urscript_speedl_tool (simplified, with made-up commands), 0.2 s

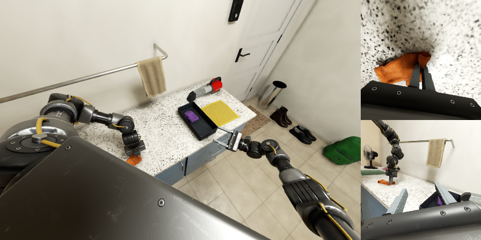R 216 599 363, -90 -9 42, 42 -38 82, 70. L -277 764 306, -8 100 -4, 88 9 47, 7. Base. Head 25 52. Camera 1039, 0 79 62, 100 0 0

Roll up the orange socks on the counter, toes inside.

right: speedl(in_tool([0.000, 0.000, 0.000, 0.00, 0.00, 0.00]), a=5)
right: rq_move(94)
left: speedl(in_tool([0.001, -0.007, -0.011, -0.07, 0.01, -0.02]), a=5)
left: rq_move(245)
set_base([0.000, 0.000, 0.00])
set_head([0.00, 0.00])
